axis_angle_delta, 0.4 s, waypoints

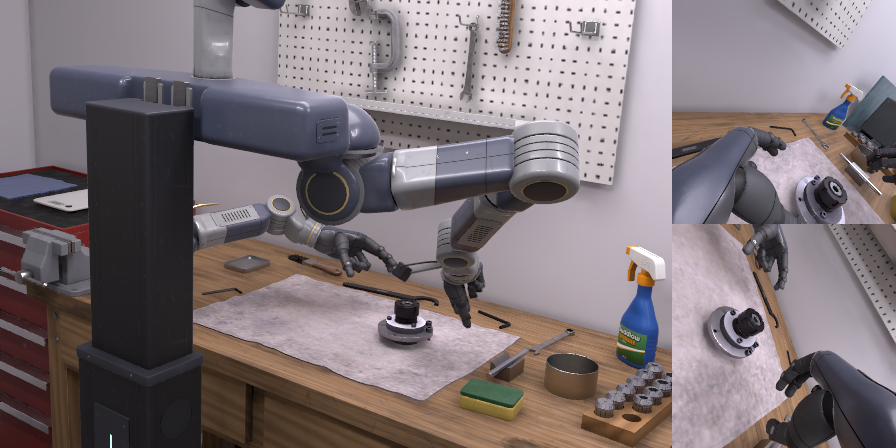R 450 -246 106, 34 -15 -93, 75 64 17, 35, tips 15 22 125, 23 72 125, 6 72 125, -10 40 66, -21 39 59. L 524 20 117, -27 -84 -47, -95 30 0, 93, tips 15 7 124, 24 -101 125, 7 -101 125, -10 -40 66, -22 -39 59. Base. Camera -932 -956 677, 78 57 -26, 60 -80 4

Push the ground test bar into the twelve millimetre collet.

right position: -1.2 -5.1 -2.1; rotation: -0.25 -0.11 0.96 31.9; gripper: 3.5; thumb: 0.0 0.0 0.0; index: 0.0 0.0 0.1; middle: 0.0 0.0 0.0; ring: 0.0 0.0 0.0; little: 0.0 -0.1 -0.1
left position: 0.0 0.1 0.0; rotation: -0.43 -0.39 -0.81 0.2; gripper: 9.3; thumb: 0.0 0.0 0.0; middle: 0.0 0.0 0.0; ring: 0.0 0.0 0.0; little: 0.0 0.0 0.0
base: 0.0 0.0 0.0
